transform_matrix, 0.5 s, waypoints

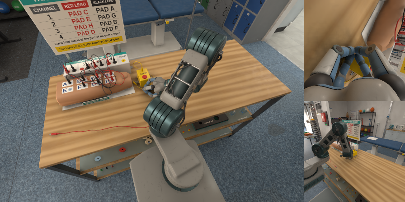R 544 0 841, 52 60 -60, 81 -13 57, 5, tips 0 -11 158, 12 0 159, 0 13 158, -11 0 158. Base. Head -18 56. Camera 7 141 1526, 53 -17 -83, -31 -95 0
matrix: -0.264 0.812 0.521 0.544 0.786 -0.132 0.605 0.000 0.560 0.569 -0.603 0.841; gripper: 0.005; thumb: 0.000 -0.011 0.158; index: 0.012 0.000 0.159; middle: 0.000 0.013 0.158; ring: -0.011 0.000 0.158
base: 0.000 0.000 0.000
head: -0.316 0.975

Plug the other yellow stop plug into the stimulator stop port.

matrix: -0.262 0.814 0.518 0.545 0.785 -0.132 0.605 0.001 0.561 0.566 -0.605 0.838; gripper: 0.000; thumb: 0.000 -0.002 0.157; index: 0.001 0.000 0.158; middle: 0.000 0.004 0.158; ring: -0.002 0.000 0.158
head: -0.314 0.974
